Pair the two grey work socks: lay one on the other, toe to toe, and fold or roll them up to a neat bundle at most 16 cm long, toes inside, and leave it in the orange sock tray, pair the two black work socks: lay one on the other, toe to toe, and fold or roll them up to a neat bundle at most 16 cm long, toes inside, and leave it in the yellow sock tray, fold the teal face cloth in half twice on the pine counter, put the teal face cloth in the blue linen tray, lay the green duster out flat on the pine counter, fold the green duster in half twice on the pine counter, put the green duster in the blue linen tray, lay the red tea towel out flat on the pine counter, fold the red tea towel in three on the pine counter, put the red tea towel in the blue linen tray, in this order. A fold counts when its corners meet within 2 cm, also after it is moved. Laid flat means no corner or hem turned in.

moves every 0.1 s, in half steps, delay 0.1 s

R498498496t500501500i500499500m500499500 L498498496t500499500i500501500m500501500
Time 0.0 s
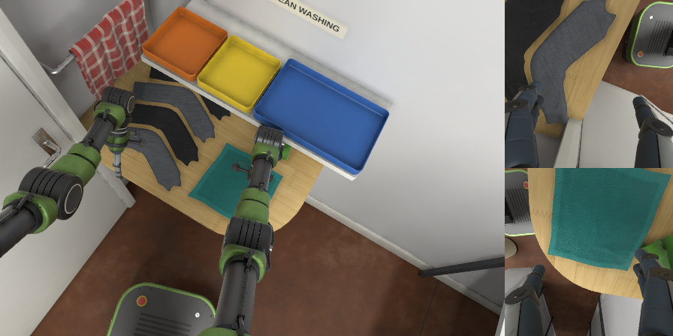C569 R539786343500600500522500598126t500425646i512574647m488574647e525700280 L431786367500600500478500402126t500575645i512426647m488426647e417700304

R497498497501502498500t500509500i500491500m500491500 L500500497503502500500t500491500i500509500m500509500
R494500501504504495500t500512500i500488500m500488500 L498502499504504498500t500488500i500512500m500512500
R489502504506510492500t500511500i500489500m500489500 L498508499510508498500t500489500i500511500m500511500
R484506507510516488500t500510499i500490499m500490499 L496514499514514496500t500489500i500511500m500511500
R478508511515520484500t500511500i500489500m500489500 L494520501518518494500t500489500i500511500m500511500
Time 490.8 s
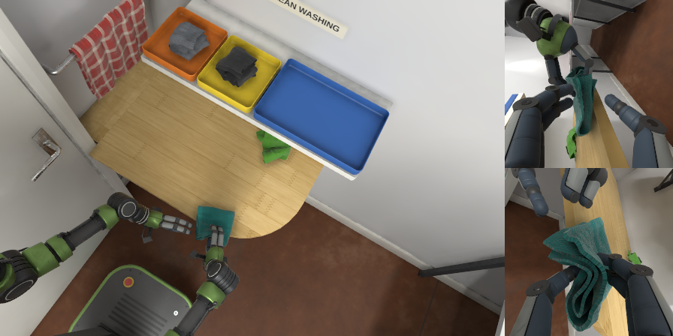C569 R507817310494545589532416544015t500485645i512517646m488516646e469752199 L483817310594524478476597506045t500532645i512469647m488470647e379754264

L504500495
L509500495
L513498493
L518498491
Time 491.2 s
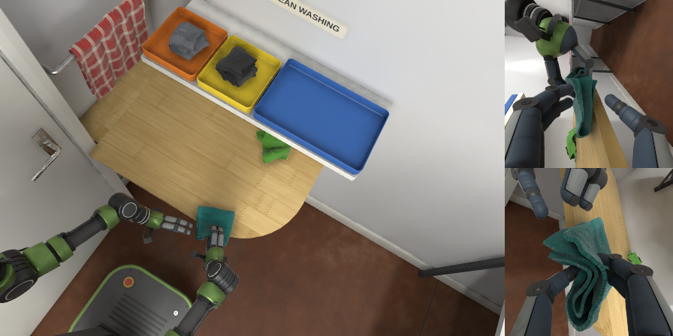C569 R507817310494545589532416544015t500485645i512517646m488516646e469752199 L484817310595524478476597506045t500532645i512469647m488470647e379754264

L522498489
L523498488
L524498489
L524500489
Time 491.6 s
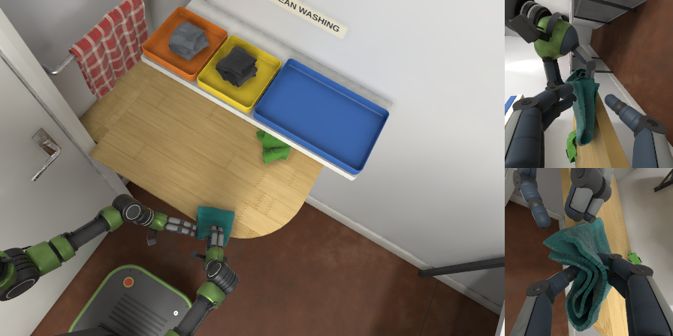C569 R507817310494545589532416544015t500485645i512517646m488516646e469752199 L487817309594524478476597506045t500532645i512469647m488470647e380754266

L524500489
L522498489
L520496491
L516496493
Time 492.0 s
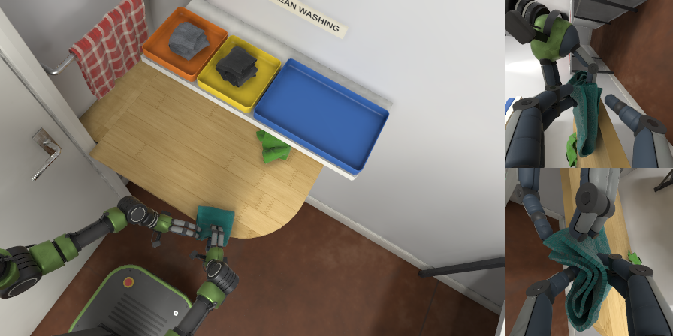C569 R507817310494545589532416544015t500485645i512517646m488516646e469752199 L491817307594524478476597506045t500532645i512469647m488470647e381754267

L512498494
hold
hold
hold
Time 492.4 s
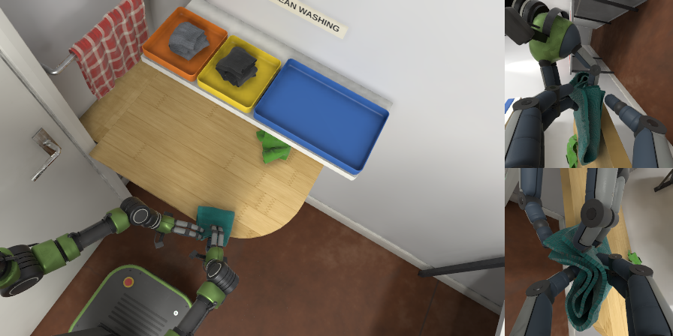C569 R507817310494545589532416544015t500485645i512517646m488516646e469752199 L493817306594524478476597506044t500531645i512470647m488470647e382754268

Lt500498500i500502500m500502500
Lt500497499i500503499m500503499
Lt500498500i500502500m500502500
Lt500497500i500503500m500503500
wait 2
L497500497t500496499i500504499m500504499
Lt500501500i500501500m500501500
Lt500497500i500503500m500503500
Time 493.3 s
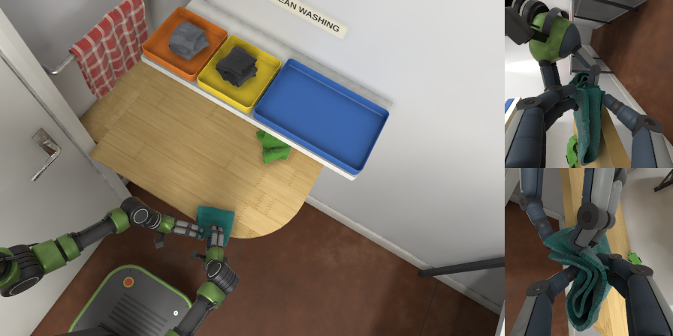C569 R507817310494545589532416544015t500485645i512517646m488516646e469752199 L493817306594524478476597506036t500527645i512474646m488474647e382754268

Lt500499501m500501500
L498500499t500499500i500501500
Lt500495499i500504499m500505499
Lt500499500i500501500m500501500
Lt500496499i500503499m500503499
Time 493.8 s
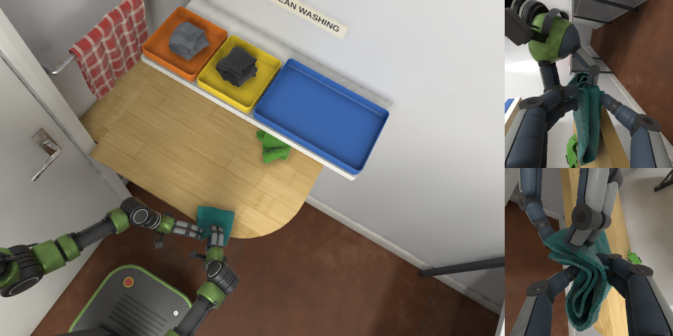C569 R507817310494545589532416544015t500485645i512517646m488516646e469752199 L493817306594524478476597506029t500524645i512478646m488478646e382754268

Lt500495499i500504499m500504499
hold
L497500500i500503500
L496500499t500497500i500503500m500502500
Lm500502500
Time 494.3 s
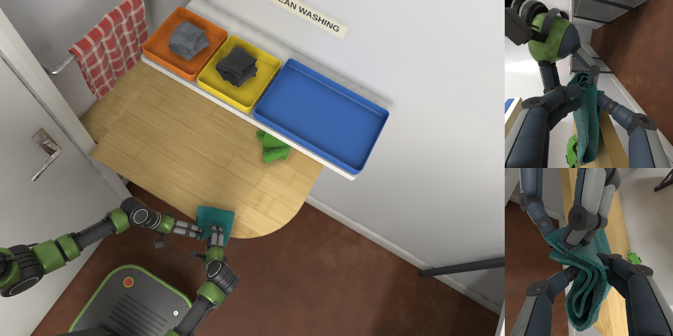C569 R507817310494545589532416544015t500485645i512517646m488516646e469752199 L493817306594524478476597506020t500519644i512482645m488482645e382754268

L496502499t500498500i500503500m500502500
L496504499t500498500m500503500
Lt500498500i500503500
L498506499t500498500m500503500
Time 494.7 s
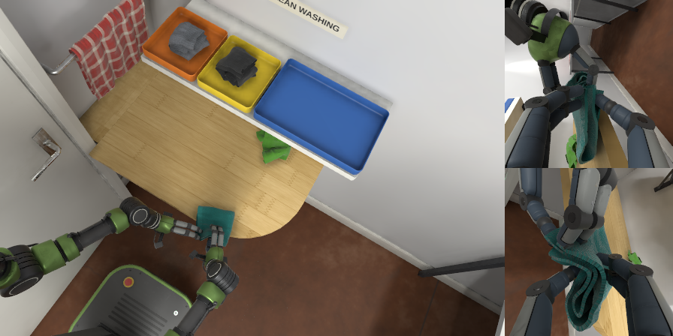C569 R507817310494545589532416544015t500485645i512517646m488516646e469752199 L492818307594524478476597506014t500516644i512485645m488484645e382754268

L498506499t500498500i500502500
L498506499t500498500i500502500m500503500
Lt500497500i500502500
Li500503500m500503500
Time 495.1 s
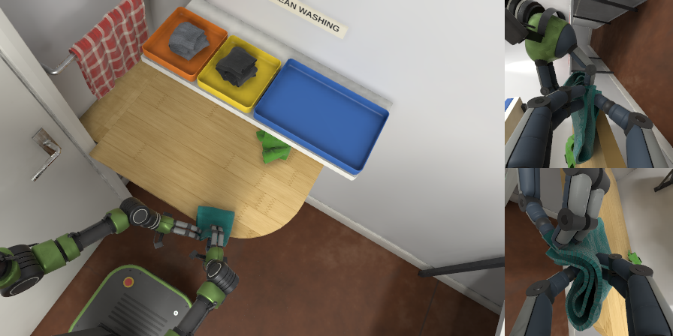C569 R507817310494545589532416544015t500485645i512517646m488516646e469752199 L492819307594524478476597505011t500514644i512487645m488486645e382754268

L498500499t500497499
Li500503499m500503499
Lt500497499m500504499
hold
hold
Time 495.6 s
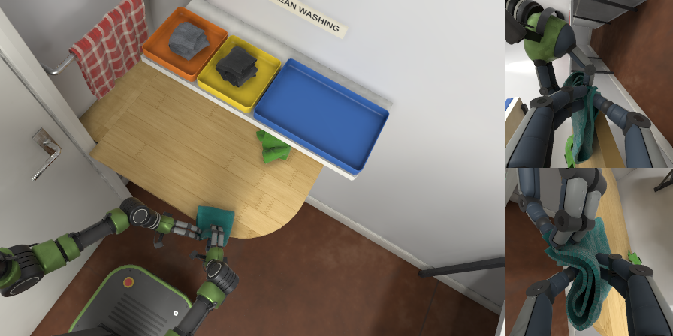C569 R507817310494545589532416544015t500485645i512517646m488516646e469752199 L492819307594524478476597506005t500511643i512489645m488488646e382754268

R502496501 Li500502500
R503492505t500499500i500501500m500501500
R505492507t500494500i500504500m500505500
Rt500491500i500506500m500507500
R502500501t500492500i500506500m500507500 Li500502499
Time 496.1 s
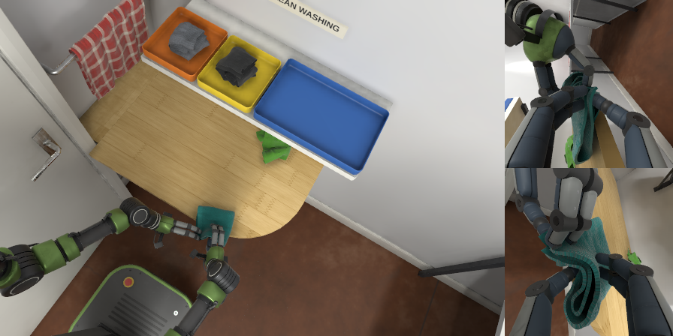C569 R507816310494545589532416544018t500483646i512518646m488517646e469752200 L492819307594524478476597506005t500511643i512490646m488489646e382754268

R500502500
Rm500502500
L501498498
L504498498
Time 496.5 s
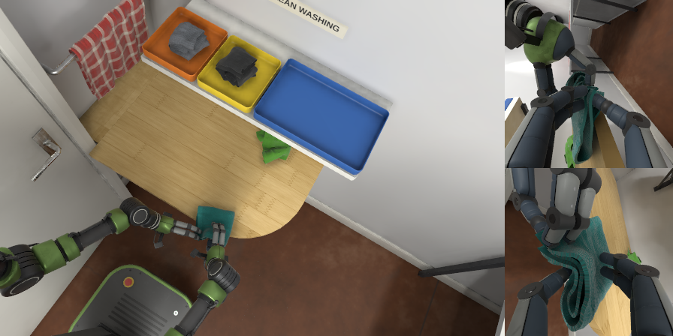C569 R508817311494545589532416544032t500475646i512524646m488524647e469753200 L492819307594524478476597506005t500511643i512490645m488489646e382754268

L506496499
L507496498
L508496499
L508498499
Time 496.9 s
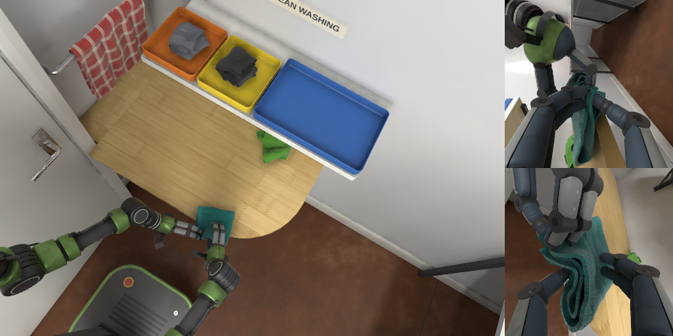C569 R508817311494545589532416544032t500475646i512524646m488524647e469753200 L493819307594524478476597506005t500511643i512490645m488489646e382754268

L507498498
L504498498
hold
L501498498
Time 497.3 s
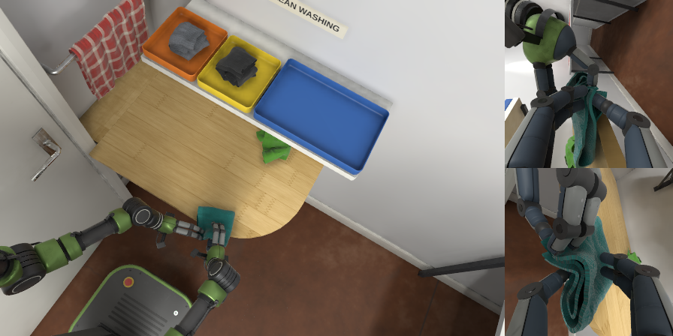C569 R508817311494545589532416544032t500475646i512524646m488524647e469753200 L495818307594524478476597506005t500511643i512490645m488489646e383754269

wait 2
Rt500498500i500502500m500503500 L500496500
R500500500t500495500i500504500m500505500 L499494502
R502500501t500494500i500505500 L497490500
R500500503m500504500 L497488500
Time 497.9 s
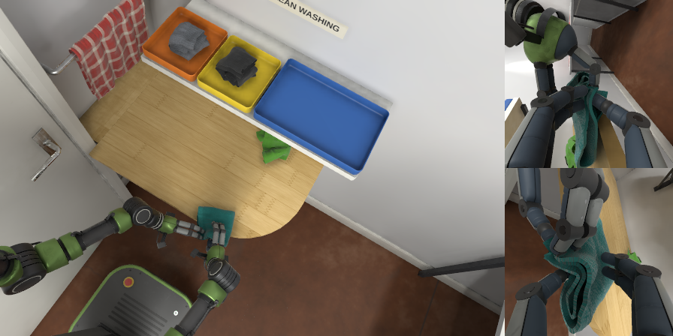C569 R508817311494545589532416544038t500471646i512526646m488527647e469753201 L495818307594524478476597506005t500511643i512490645m488489646e383754269

R500500503t500497500i500504500m500503500 L496484502
R500502503t500499500 L496482502
L496484502
Rm500501500 L497486500
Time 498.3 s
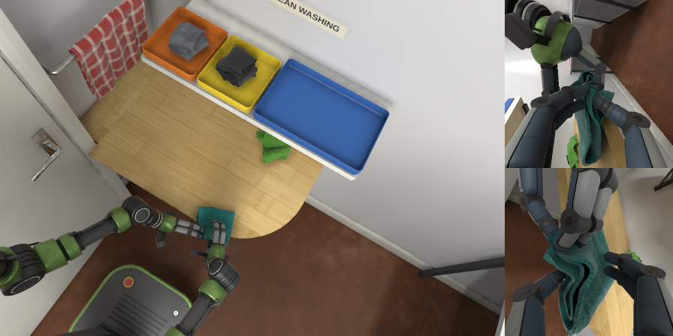C569 R508817312494545589532416544045t500468646i512531646m488530647e470753201 L494816307594524478476597505005t500511643i512490645m488489646e382754268

L499488502
L499490502
hold
L498496499
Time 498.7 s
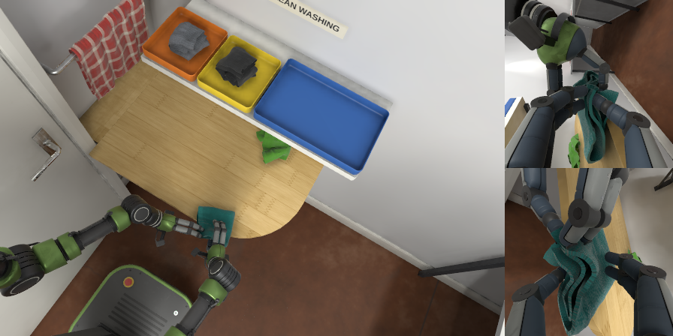C569 R508817312494545589532416544046t500468646i512531646m488531647e470753201 L494814308594524478476597506005t500511643i512490645m488489646e382754268

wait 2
L498498499500500503500
L498498499502500507500
L498496499503500513500
L498496499505500517500
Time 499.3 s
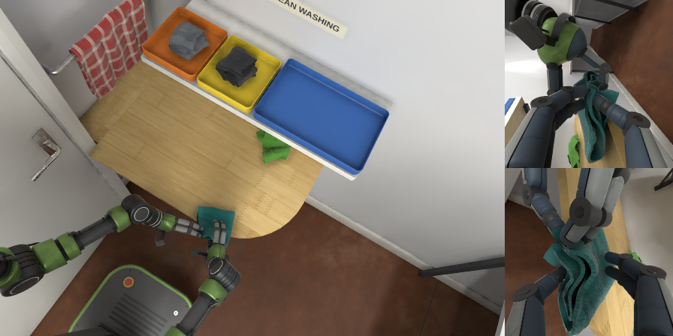C569 R508817312494545589532416544046t500468646i512531646m488531647e470753201 L494814308594526478474596506005t500511643i512490645m488489646e382754268

L496496499505500522500
L496494502507500526500
L496494502507500529500
L497494500509500530500
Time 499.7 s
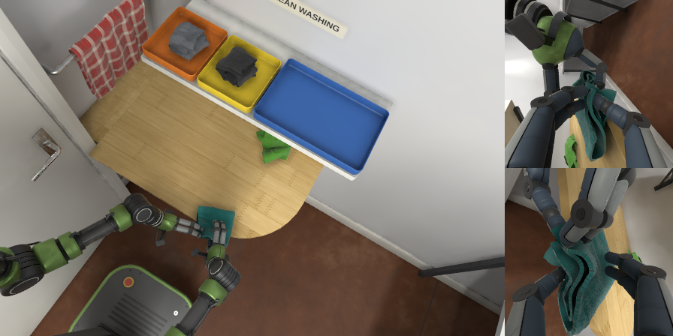C569 R508817312494545589532416544046t500468646i512531646m488531647e470753201 L494814308591536479465593508005t500511644i512490645m488489646e382754268

L497494500508500532500
L496494499506500531500
L496494499506500531500
L497494500507500529500
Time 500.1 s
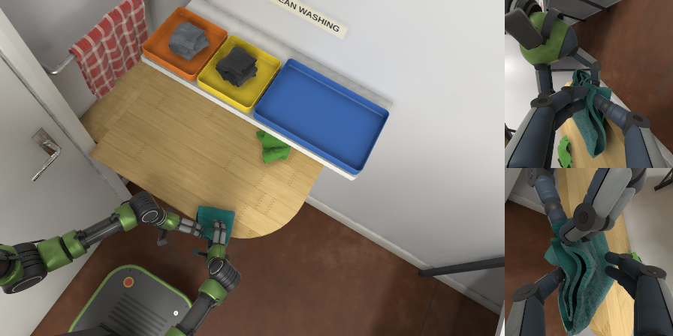C569 R508817312494545589532416544046t500468646i512531646m488531647e470753201 L493813308583553481448585512005t500511644i512490645m488489646e385754270

L498494499509502528500
L498496499507500526500
L498496499505500519500
L497496500503500515500
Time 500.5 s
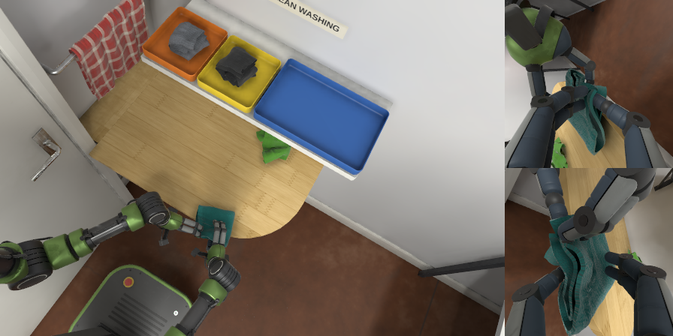C569 R508817312494545589532416544046t500468646i512531646m488531647e470753201 L493813308574565483436576515004t500511644i512490645m488489645e389754272

hold
hold
hold
hold
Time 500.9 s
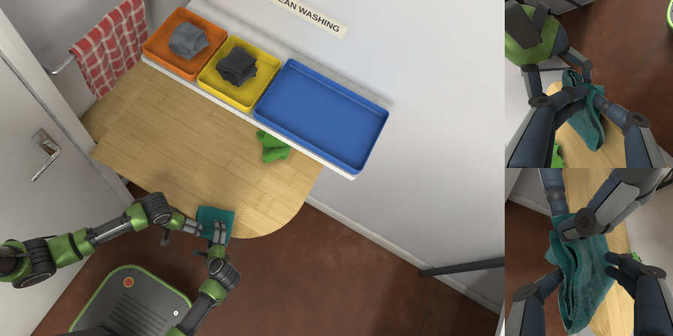C569 R508817312494545589532416544046t500468646i512531646m488531647e470753201 L492813308570569483433572516004t500511644i512490645m488489645e390754273

L501498498
Lt500499500i500499500m500501500
L503496500t500503501i500496501m500497500
L501496498t500505502i500494502m500495501
L501494498t500505501m500495501
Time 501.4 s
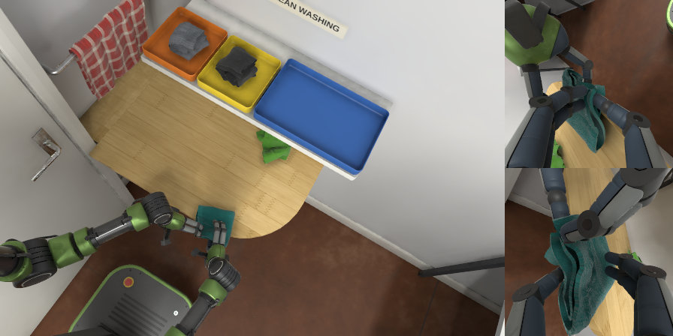C569 R508817312494545589532416544046t500468646i512531646m488531647e470753201 L493813308570569483433572516010t500514645i512487646m488487646e390754273

Lt500504501
L500496500t500502500
Li500499500
hold
hold
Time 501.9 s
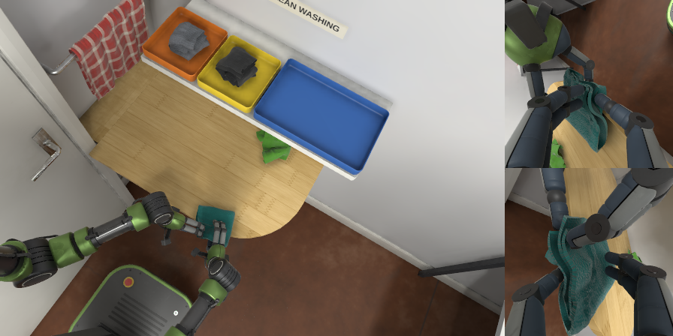C569 R508817312494545589532416544046t500468646i512531646m488531647e470753201 L493812308570569483433572516016t500517645i512484647m488484647e390754273

hold
L496498499
L493498499
L492498501
L492498501
L492498501
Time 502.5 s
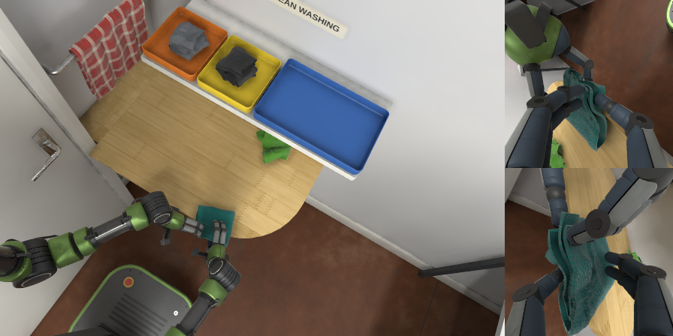C569 R508817312494545589532416544046t500468646i512531646m488531647e470753201 L492812309570569483433572516016t500517645i512484647m488484647e390754273

L492498501
hold
L496498499
hold
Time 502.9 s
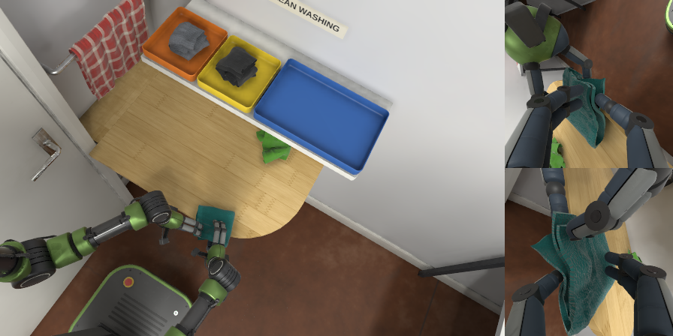C569 R508817312494545589532416544046t500468646i512531646m488531647e470753201 L491812309570569483433572516016t500517645i512484647m488484647e389754272

hold
hold
hold
Li500501500m500501500
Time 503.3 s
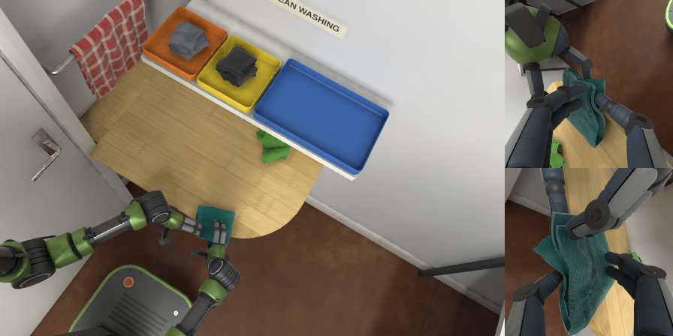C569 R508817312494545589532416544046t500468646i512531646m488531647e470753201 L491812309570569483433572516016t500517645i512484647m488484647e389754272

L498502499t500499500i500502500
L497504500t500496499i500504499m500504499
L496504502t500496500i500505500m500505500
L494504501t500496500i500505500
